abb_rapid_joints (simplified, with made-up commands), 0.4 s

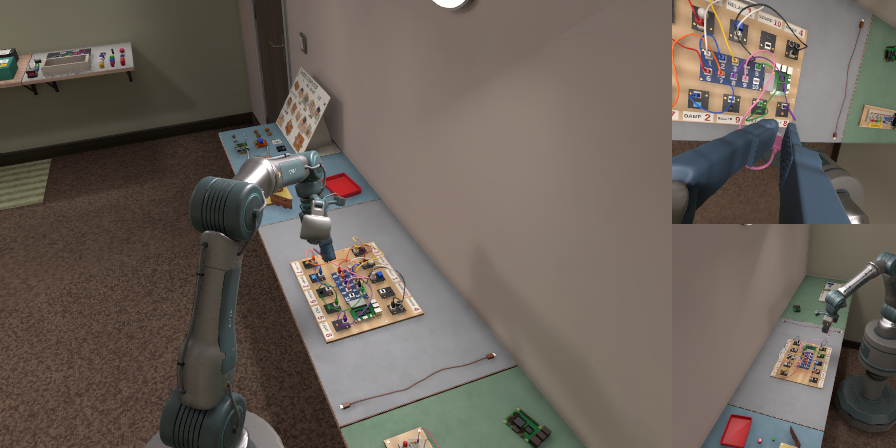R joints -29 25 88 -17 78 -117, 525 191 215, -1 -33 -94, -48 -83 30, 9. Torso joints 81. Base. Camera -148 -598 1063, 54 61 -58, 73 -68 -3
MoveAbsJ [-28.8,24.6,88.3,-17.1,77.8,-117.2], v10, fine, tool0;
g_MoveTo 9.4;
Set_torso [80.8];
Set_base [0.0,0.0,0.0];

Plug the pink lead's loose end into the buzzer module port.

MoveAbsJ [-26.4,34.9,80.7,-1.7,78.6,-132.5], v300, fine, tool0;
g_MoveTo 6.7;
Set_base [-0.1,-0.2,0.0];
